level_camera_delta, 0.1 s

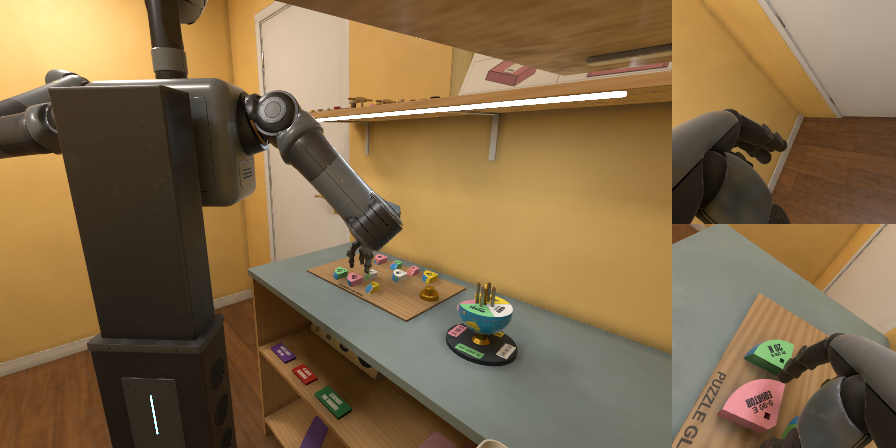R 84 424 1053, 0 100 -8, -50 6 86, 86, tips 17 22 123, 28 96 125, 6 153 101, -17 98 121. L -756 32 1134, 1 100 0, -6 0 -100, 96, tips 17 13 122, 29 -106 123, 6 -107 125, -18 -107 121. Base. Camera 495, 0 25 97, 100 1 0

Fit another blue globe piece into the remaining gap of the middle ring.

R493505501500500500501t500499500i500500500m500500500r500500500 L500500500 B500500500
